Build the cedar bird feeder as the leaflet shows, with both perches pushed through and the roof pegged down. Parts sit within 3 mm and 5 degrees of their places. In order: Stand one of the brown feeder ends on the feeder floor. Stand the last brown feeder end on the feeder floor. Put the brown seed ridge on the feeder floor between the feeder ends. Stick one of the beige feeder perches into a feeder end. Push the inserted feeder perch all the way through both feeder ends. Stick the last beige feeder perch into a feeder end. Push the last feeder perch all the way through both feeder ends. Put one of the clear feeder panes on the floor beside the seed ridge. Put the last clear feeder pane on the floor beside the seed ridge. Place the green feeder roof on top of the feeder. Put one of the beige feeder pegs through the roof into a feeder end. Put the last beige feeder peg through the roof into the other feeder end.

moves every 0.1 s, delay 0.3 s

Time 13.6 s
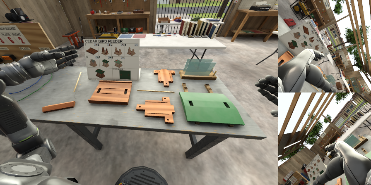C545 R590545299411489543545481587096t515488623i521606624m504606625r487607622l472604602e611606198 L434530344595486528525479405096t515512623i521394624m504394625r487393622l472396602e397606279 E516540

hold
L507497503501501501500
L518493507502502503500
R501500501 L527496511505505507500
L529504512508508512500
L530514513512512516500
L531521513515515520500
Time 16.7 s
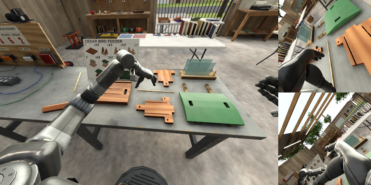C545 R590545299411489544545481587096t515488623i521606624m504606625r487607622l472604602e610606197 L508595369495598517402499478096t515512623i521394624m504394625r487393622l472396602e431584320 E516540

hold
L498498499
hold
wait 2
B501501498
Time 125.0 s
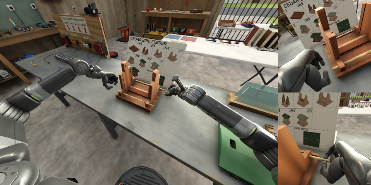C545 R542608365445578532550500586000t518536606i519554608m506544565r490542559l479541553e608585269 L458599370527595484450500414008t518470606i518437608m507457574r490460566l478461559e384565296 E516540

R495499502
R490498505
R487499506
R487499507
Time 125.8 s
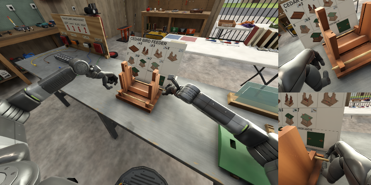C545 R537608367445578532550500586000t518537605i519554608m506544565r490542559l479541553e604585273 L458599370527595484450500414008t518470606i518437608m507457574r490460566l478461559e384565296 E516540

Rt500503499i500497498
Ri500497498m500500499r500500499
Rt500503498i500497498m500500498r500501498l500501499
Rt501503498m500501497
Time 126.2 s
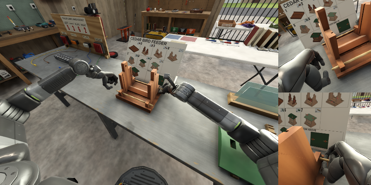C545 R533608369445578532550500586000t518537606i520553608m506544566r490542559l479541553e601585275 L458599370527595484450500414008t518470606i518437608m507457574r490460566l478461559e384565296 E516540

Rt501504498i501497498r500501498l500501499
Rt500501500i500502500m500499503r500498503l500500502
Rt500498501i499504501m500499504r500499503l501498505
Rt500492502i499509502m500498507r500497505l500499504
Rt500489501i498511501m500500506r500499506l500499502
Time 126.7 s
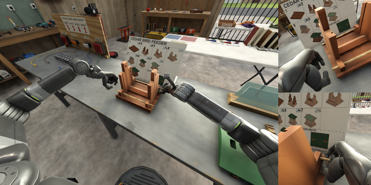C545 R533608369445577532550500586000t518539605i520550606m506545564r490543557l478542552e601585275 L458599370527595484450500414008t518470606i518437608m507457574r490460566l478461559e384565296 E516540

Rt500489501m500500505l500500502
Rt500495500m500500503
Rt500501500m500500502r500500502
Rm500500502l500500501
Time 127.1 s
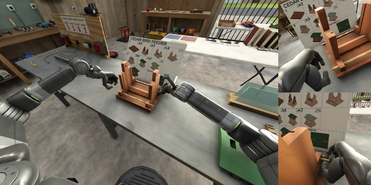C545 R533608369445577532550500586003t518533606i519559608m506543570r490540562l478540556e601585275 L458599370527595484450500414008t518470606i518437608m507457574r490460566l478461559e384565296 E516540

Rl500500501
hold
hold
R506491496
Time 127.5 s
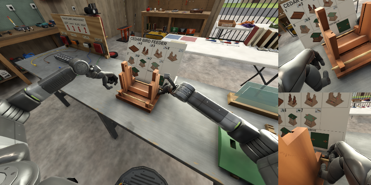C545 R533608369445577532550500586009t518530606i518564608m506543573r490540566l478540558e601585275 L458599370527595484450500414008t518470606i518437608m507457574r490460566l478461559e384565296 E516540

R512484492l501499501
R517478490e516487494
R517478490
R512484493
hold
